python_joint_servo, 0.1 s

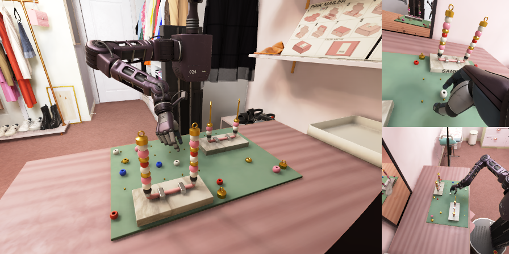R joints 90 69 -117 120 27 -51 121, 493 -250 66, 22 36 -91, 84 -54 0, 20, tips 13 16 105, 13 62 106, 5 36 62, -8 34 55, -18 33 50. Torso joints 659. Base. Camera 992 -435 370, -83 38 -41, 41 91 1
arm.servo_j([1.562, 1.209, -2.048, 2.090, 0.468, -0.883, 2.118])
arm.gripper.move(0.020)
arm.move_thumb(0.013, 0.016, 0.105)
arm.move_index(0.013, 0.062, 0.106)
arm.move_middle(0.005, 0.036, 0.062)
arm.move_ring(-0.008, 0.034, 0.055)
arm.move_little(-0.018, 0.033, 0.050)
torso.move(0.659)
base.move(0.000, 0.000, 0.000)

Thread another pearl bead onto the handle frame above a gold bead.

arm.servo_j([1.517, 1.207, -2.032, 2.033, 0.441, -0.916, 2.191])
arm.move_thumb(0.013, 0.017, 0.105)
arm.move_little(-0.018, 0.033, 0.049)
